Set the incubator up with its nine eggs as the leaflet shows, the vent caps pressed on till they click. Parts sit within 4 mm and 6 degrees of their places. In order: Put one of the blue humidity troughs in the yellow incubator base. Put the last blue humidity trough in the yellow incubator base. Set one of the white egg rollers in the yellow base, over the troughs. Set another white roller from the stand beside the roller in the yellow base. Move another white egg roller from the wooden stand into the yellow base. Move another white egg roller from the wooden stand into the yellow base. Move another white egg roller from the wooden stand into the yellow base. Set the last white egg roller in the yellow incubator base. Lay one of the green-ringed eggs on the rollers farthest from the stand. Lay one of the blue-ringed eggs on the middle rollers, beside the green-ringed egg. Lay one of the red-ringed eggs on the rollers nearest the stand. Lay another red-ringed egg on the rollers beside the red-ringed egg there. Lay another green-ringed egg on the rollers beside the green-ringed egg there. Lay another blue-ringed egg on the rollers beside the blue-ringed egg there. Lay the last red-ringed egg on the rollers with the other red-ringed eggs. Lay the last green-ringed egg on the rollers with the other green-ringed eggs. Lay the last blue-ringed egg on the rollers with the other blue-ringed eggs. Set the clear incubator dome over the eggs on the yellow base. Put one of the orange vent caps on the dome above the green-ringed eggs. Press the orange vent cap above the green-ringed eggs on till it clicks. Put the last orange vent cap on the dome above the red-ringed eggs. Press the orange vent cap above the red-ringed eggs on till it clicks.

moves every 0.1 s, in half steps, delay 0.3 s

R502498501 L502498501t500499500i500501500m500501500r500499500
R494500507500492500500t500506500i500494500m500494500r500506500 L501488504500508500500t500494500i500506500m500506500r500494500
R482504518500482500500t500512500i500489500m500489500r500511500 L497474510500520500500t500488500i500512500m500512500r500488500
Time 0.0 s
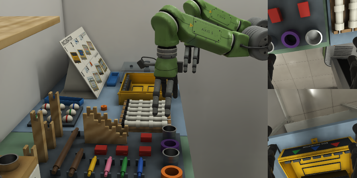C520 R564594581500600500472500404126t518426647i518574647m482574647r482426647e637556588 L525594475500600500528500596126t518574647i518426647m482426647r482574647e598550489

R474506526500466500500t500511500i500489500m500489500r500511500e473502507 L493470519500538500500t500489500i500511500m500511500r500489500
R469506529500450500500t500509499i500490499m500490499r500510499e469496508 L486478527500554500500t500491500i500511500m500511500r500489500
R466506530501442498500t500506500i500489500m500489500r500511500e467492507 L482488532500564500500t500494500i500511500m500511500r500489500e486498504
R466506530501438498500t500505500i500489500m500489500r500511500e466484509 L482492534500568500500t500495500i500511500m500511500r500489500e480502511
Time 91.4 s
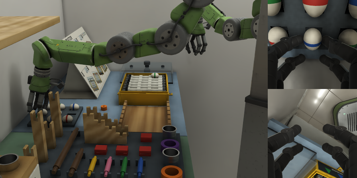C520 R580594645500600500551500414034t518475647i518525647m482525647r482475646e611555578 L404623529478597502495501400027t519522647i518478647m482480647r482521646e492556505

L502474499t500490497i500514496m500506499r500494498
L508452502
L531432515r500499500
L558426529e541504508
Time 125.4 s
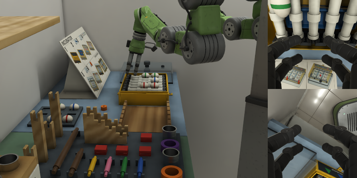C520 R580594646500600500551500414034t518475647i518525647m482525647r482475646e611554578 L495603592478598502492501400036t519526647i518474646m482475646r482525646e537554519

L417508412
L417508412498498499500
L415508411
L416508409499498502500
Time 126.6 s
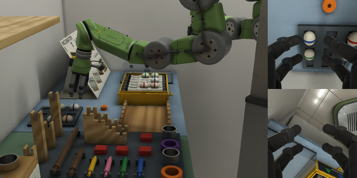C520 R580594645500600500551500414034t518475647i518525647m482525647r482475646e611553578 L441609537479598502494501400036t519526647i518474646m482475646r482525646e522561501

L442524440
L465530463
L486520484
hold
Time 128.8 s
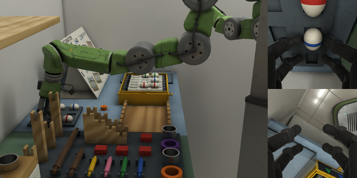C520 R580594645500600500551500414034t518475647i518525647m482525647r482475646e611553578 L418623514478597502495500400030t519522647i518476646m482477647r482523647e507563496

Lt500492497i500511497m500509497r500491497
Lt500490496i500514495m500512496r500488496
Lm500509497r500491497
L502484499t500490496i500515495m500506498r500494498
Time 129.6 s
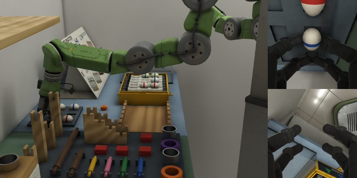C520 R580594645500600500551500414034t518475647i518525647m482525647r482475646e611553578 L418621514478597501495500400025t519519646i518478646m482492642r482508642e507563496

L576456561t500493498i500510497m500497501r500503501
L586478570t500494498i500509498m500495502r500505502e554506515
L588490571t500495498i500507498m500495502r500505502e552508513
L588494571501502498500t500496499m500495502r500505502e551508510
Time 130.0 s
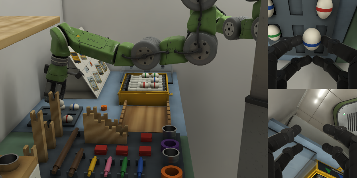C520 R580594645501600500551500414034t518475647i518525647m482525647r482475646e611553578 L426608521477597501495500400025t519519647i518478646m482492643r482508643e512559497

L588494571i500506498
L590496571t500495499i500508498m500499500r500501500
L588494571t500494498m500501500r500499500e537502509
L587494573501502498500e531506509
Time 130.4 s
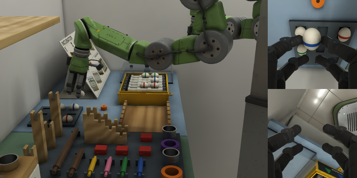C520 R580594645500600500551500414034t518475647i518525647m482525647r482475646e611553578 L444606535477597502494500400026t519520647i518478647m482486645r482514645e524561500

L587494573e528506510
Re499498502 L588494571e523510513
L588494571t500495499i500507498m500499500r500501500e521506514
L588494571501502498500t500496499e518498518
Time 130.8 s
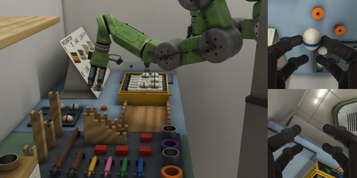C520 R580594645500600500551500414034t518475647i518525647m482525647r482475646e611554578 L462605550477597502494500400026t519519647i518478647m482486645r482514645e533562501

L590496571i500506498m500498500r500502500
L588494571
L588492571e513492527
L586494570t500495498i500507498m500501500r500499500e512494530
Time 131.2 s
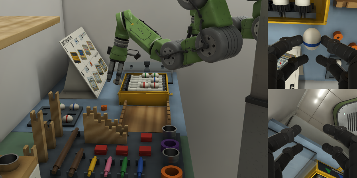C520 R580594645500600500551500414034t518475647i518525647m482525647r482475646e611553578 L480603565477597501493500400026t519520647i518478647m482486645r482514645e538562503

L586500570501502498500t500494498i500509498m500503500r500497500e512494537
L575508559i500510497m500503499r500497499
L554522543t500494498
L531524523i500509497
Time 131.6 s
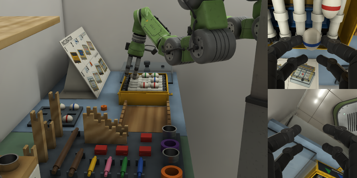C520 R580594646500600500551500414034t518475647i518525647m482525647r482475646e611553578 L499602580477597501493500400026t519520647i518478646m482485645r482515645e541561509

Lt500495498i500508498m500499500r500501500
L502502499i500507498
hold
Lt500493498i500509497m500501500r500499500
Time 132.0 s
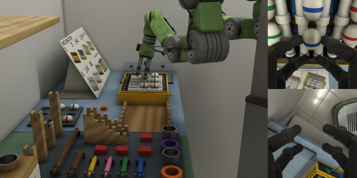C520 R581594646500600500551500414034t518475647i518525647m482525647r482475646e611553578 L509606588478597501492500400026t519520647i518478646m482488644r482512644e543560514

Lt500492498i500511497m500503499r500497499
Li500512496m500504499r500496499
L499498498m500502499r500498499
Li500510497m500499500r500501500
L499498496t500494498i500508498m500497501r500503501
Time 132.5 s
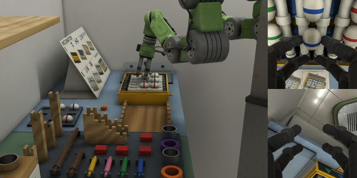C520 R580594646500600500551500414034t518475647i518525647m482525647r482475646e611553578 L509606588478598502492500400025t519519647i518478646m482488644r482512644e543561514

Lt500495499i500506499m500496502r500504502
Lt500496499m500496502r500504502
L501500498r500503501
L499508498t500497499i500505499m500498501
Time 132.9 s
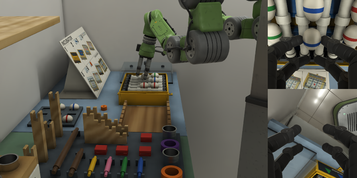C520 R580594646500600500551500414034t518475647i518525647m482525647r482475646e611553578 L509606588478598502492500400025t519520647i518478646m482489644r482512644e543561514

L497516497i500504499m500497501r500503501
L497520497t500498499
L499522498
L501514498m500499500
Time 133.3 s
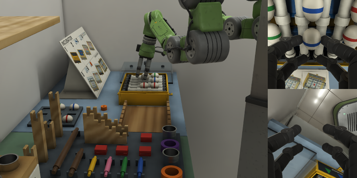C520 R580594646500600500551500414034t518475647i518525647m482525647r482475646e611553578 L508607588478598502492500400026t519520647i518477647m482485646r482515645e543561514

Lt500496498i500506498m500502499r500498499
Lt500493498i500508498m500504498r500496498
Lt500492498i500510498m500506498r500494498
Lt500490497i500513496m500508497r500493497
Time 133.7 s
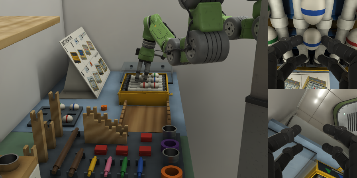C520 R580594646500600500551500414034t518475647i518525647m482525647r482475646e611553578 L508611588478598502492500400027t519520647i518478647m482483646r482517646e543563514

Lt500493497i500511497m500505498r500496498
Lt500498499i500504499m500499500r500501500
Lt500501500i500499500m500494502r500505502
Lt500502500i500498500m500493502r500506502
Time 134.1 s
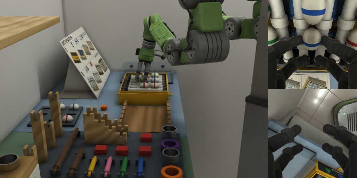C520 R580594646500600500551500414034t518475647i518525647m482525647r482475646e611553578 L508611588478598502492500400025t519519647i518478646m482488644r482512644e543563514

Lt500502500i500498500m500494501r500505501
Lt500502500i500498500m500496500r500504500
Lt500504500i500496500m500495500r500505500
Li500496500
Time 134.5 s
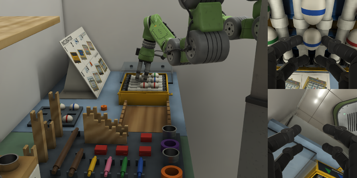C520 R580594646500600500551500414034t518475647i518525647m482525647r482475646e611553578 L508611588478598502492500400029t519521647i518477646m482486645r482514644e543563514

hold
Li500499500r500502500
L501496498i500502500m500497501r500503501
L501484498i500503500m500496501r500504501
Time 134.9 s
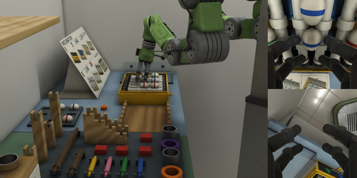C520 R580594646500600500551500414034t518475647i518525647m482525647r482475646e611553578 L508611588478598502492500400037t519525647i518473646m482480645r482519645e543563514

L497470495m500496501r500504501
L478460475r500503501
L456458452499500502500
L436474432m500499501
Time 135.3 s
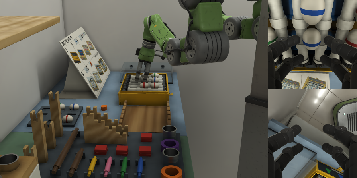C520 R580594646500600500551500414034t518475647i518525647m482525647r482475646e611553578 L508610588478598502492500400037t519526647i518473646m482477646r482523645e543562514

L426494423501498504500
L422506417
L422508417499498504500
L424508418499498504500
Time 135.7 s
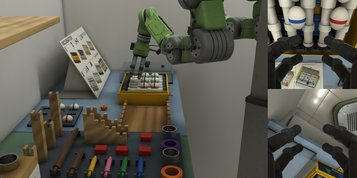C520 R581594646500600500551500414034t518475647i518525647m482525647r482475646e611553578 L500603580477597502492500400036t519526647i518474646m482475646r482525646e542561509

L423510420499498504500
L423510420499498504500e493520479
Re499502502 L424510418500498506500e492522483
L424508418e490518485
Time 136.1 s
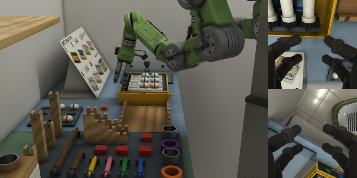C520 R580594645500600500551500414034t518475647i518525647m482525647r482475646e611553578 L483605563475597502493500400036t519526647i518474646m482474647r482525646e541564501

Re499498502 L423506420499498504500e486512490
L423508420499498504500
L423508420498498506500
L425508420500498506500
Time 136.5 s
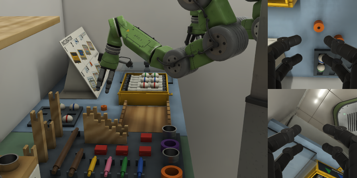C520 R580594646500600500551500414034t518475647i518525647m482525647r482475646e611554578 L467607547473596502494501400036t519526647i518474646m482474647r482525646e539567496

L425508420
L423512420499498504500
L426518423499498504500
L444526442
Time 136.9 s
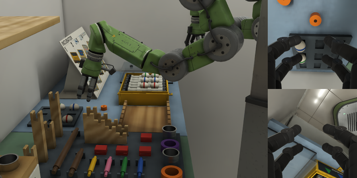C520 R580594646500600500551500414034t518475647i518525647m482525647r482475646e611554578 L450609530471596502495501400036t519526647i518474646m482474647r482525646e535569495

L465532463499500504500
L484522483
hold
hold
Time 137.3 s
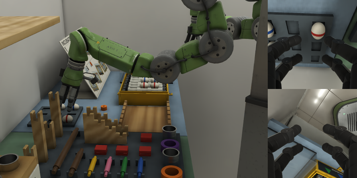C520 R580594645500600500551500414034t518475647i518525647m482525647r482475646e611554578 L435613515469595502496501400036t519526647i518474646m482474647r482525646e527570493

hold
hold
hold
L502500501
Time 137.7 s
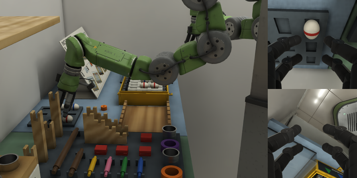C520 R580594645500600500551500414034t518475647i518525647m482525647r482475646e611554578 L433616513468595501496500400036t519526647i518474646m482474647r482525646e526571493

hold
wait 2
L502514501
L502530501
L502534501502502499500
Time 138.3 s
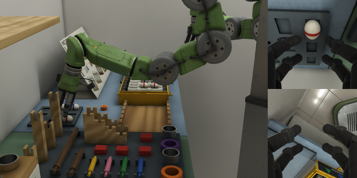C520 R580594645500600500551500414034t518475647i518525647m482525647r482475646e611554578 L433616513468595501496500400036t519526647i518474646m482474647r482525646e526571493

L500526500
L500512500
L502504499
hold
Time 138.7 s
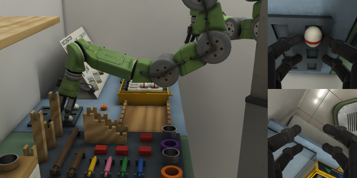C520 R580594645500600500551500414034t518475647i518525647m482525647r482475646e611554578 L433621514469595502495501400036t519526647i518474646m482474647r482525646e527573493

hold
hold
hold
Lt500494500i500504500m500506500r500496500
hold
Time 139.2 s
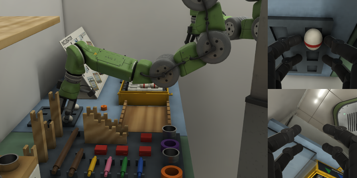C520 R580594645500600500551500414034t518475647i518525647m482525647r482475646e611554578 L433623514469595503495501400036t519526647i518474646m482474647r482525646e527573493

Lt500494500i500504500m500506500r500495500
Lt500499500i500504500r500496500
Lt500496499i500504499m500504499r500497499
Lt500493498i500509498m500508497r500493498
Lt500489496i500513495m500512495r500489496
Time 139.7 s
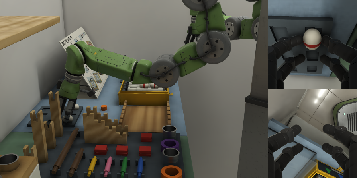C520 R580594645500600500551500414034t518475647i518525647m482525647r482475646e611554578 L433623514469595503495501400028t519521647i518477647m482480647r482521646e527573493

Lt500490496
L502486499t500489497i500513496m500506498
L502464501t500491497i500512497m500501500r500499500
L514440510i500511497m500499501r500501501
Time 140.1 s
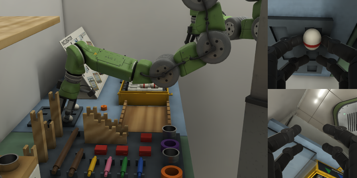C520 R580594645500600500551500414034t518475647i518525647m482525647r482475646e611554578 L433623514469595503495501400025t519520647i518479646m482490643r482512644e527573493

L533424530t500494498i500509498m500497502r500504502
L557432549t500495499i500507498m500495502r500505502
L574456567t500496499i500506499m500494502r500506502
L584476576500502500500t500497499i500505499m500495502
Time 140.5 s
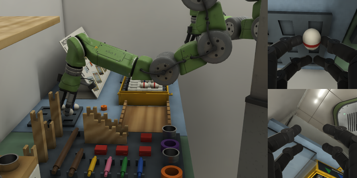C520 R580594645500600500551500414034t518475647i518525647m482525647r482475646e611553578 L435614515469595503495501400025t519519647i518478647m482492643r482510643e527571493

L586486579i500504499m500496501r500504501
L586490579500502500500t500497499m500497501r500503501
L588492579e530498502
L588492577t500496499i500506498m500501500r500499500e524498503
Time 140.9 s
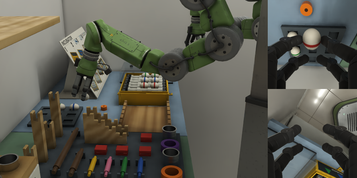C520 R580594645500600500551500414034t518475647i518525647m482525647r482475646e611553578 L450605529468595502494501400026t519520647i518477647m482486645r482516645e535569494

L586492579501502498500i500508498m500502499r500498499e517496505
L586492579t500495498
L588492579501502498500i500507498
L588494579500502500500i500506498
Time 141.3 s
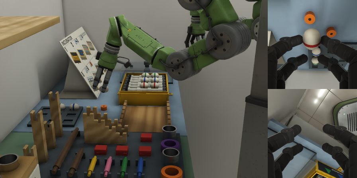C520 R580594645500600500551500414034t518475647i518525647m482525647r482475646e611554578 L468604545467594502494500400026t519520647i518478647m482485646r482517646e542568494

L588496579i500508498m500502500r500498500
L576506568501502498500t500493498i500510497m500504499r500496499
L557520549i500511497m500504499r500496499
L534526528i500510497
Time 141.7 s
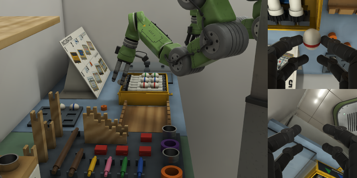C520 R580594646500600500551500414034t518475647i518525647m482525647r482475646e611553578 L486602562467594502493500400026t519519647i518478647m482486645r482516645e544566497

Lt500494498i500509497m500499500r500501500
L502502501t500495499i500507498m500497501r500503501
Lt500496499i500506498m500496501r500504501
Lt500497499i500505499
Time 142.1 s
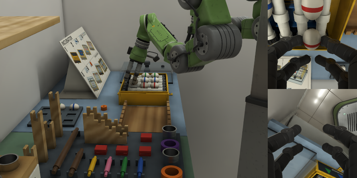C520 R580594646500600500551500414034t518475647i518525647m482525647r482475646e611553578 L496606571467595502492500400025t519519647i518478647m482490644r482512644e545565500

Lm500497501r500503501
hold
Lt500495499i500507498m500501500r500499500
Lt500494498i500508497m500503499r500497499
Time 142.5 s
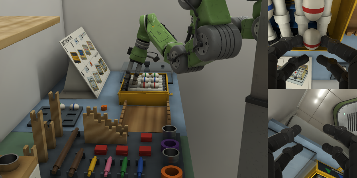C520 R580594645500600500551500414034t518475647i518525647m482525647r482475646e611553578 L496606571468595503492500400026t519520647i518478647m482487645r482516645e545565500

hold
Lt500495498i500507498m500501499r500499499
Lm500499500r500501500
L501500496t500496499i500506499
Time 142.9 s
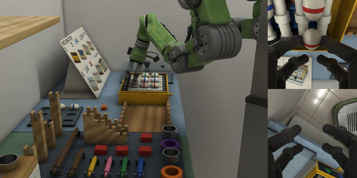C520 R580594646500600500551500414034t518475647i518525647m482525647r482475646e611553578 L496606571468595503492500400026t519520647i518478646m482487645r482515645e545565500

L501506496t500494499i500509498m500501500r500499500
L500514494t500493498i500511497m500503499r500497499
L499520496
L501522498t500495498i500508498m500500501r500500501
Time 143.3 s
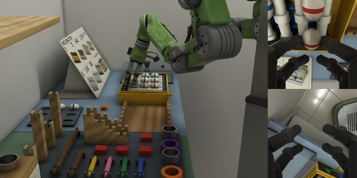C520 R580594646500600500551500414034t518475647i518525647m482525647r482475646e611553578 L496606571468595503492500400026t519520647i518478647m482487645r482515645e545566500

Lt500496498i500506498m500497501r500503501
L501504498t500497499i500505499
Li500504499m500496501r500504501
Lt500495499i500506499m500499500r500501500
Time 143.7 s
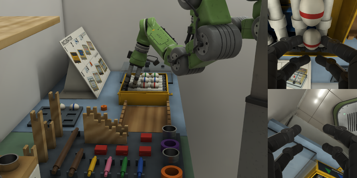C520 R580594646500600500551500414034t518475647i518525647m482525647r482475646e611553578 L496610571468595503492500400025t519520647i518478646m482489645r482514645e545567500

Lt500495499i500505499m500501500r500499500
Lt500499500i500502500
Lt500501500i500499500m500501500r500499500
Lt500502500m500498500r500502500
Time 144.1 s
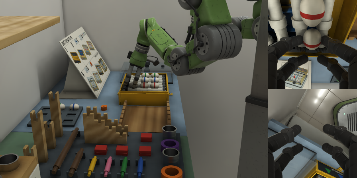C520 R580594646500600500551500414034t518475647i518525647m482525647r482475646e611553578 L496610571468595503492500400026t519520647i518478646m482486645r482517645e545567499

Lt500502500i500498500m500497500r500503500
Lt500503500i500497500m500496500r500504500
Lt500504499i500494500m500493500r500506500
Li500494500m500492501r500506501
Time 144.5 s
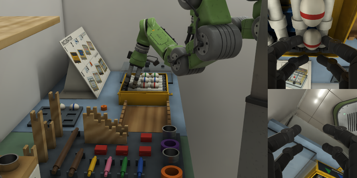C520 R580594646500600500551500414034t518475647i518525647m482525647r482475646e611553578 L496610571468595503492500400029t519522647i518477646m482486645r482516645e545567499

Li500495500m500493501r500505501
Li500498500m500495501
L502496499i500502501r500502501
L502480499t500499500i500504500
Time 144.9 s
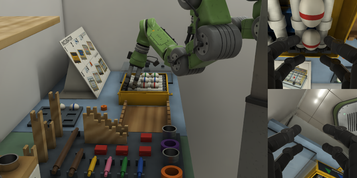C520 R580594646500600500551500414034t518475647i518525647m482525647r482475646e611553578 L496611571468595503492500400038t519526647i518472646m482479646r482522646e545567499

L495466495r500501500
L461460483i500502500
L424466468501500498500
L396484458499498496500
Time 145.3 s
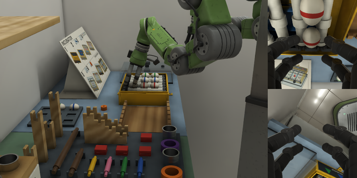C520 R580594646500600500551500414034t518475647i518525647m482525647r482475646e611553578 L496608571468595503492500400037t519526646i518473647m482475646r482525647e545567500

L385504452499498496500
L381514451499498496500
L381514451501498496500
L383514452501498498500
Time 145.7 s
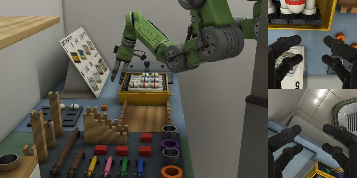C520 R581594646500600500551500414034t518475647i518525647m482525647r482475646e611553578 L479603564470595502493500400035t519525646i518474647m482475646r482525646e541565501

L383514452501498498500
Re499498502 L383514452499500496500e422496517
L383514452499500496500
L382518454499498498500
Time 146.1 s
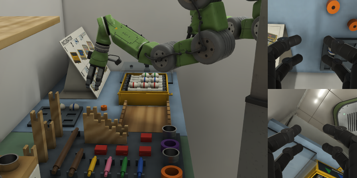C520 R580594646500600500551500414034t518475647i518525647m482525647r482475646e611553578 L454607555474596502494500400035t519525646i518474647m482475646r482525646e530565505

L388524455501498498500
L416530466
L450534477
L480522490
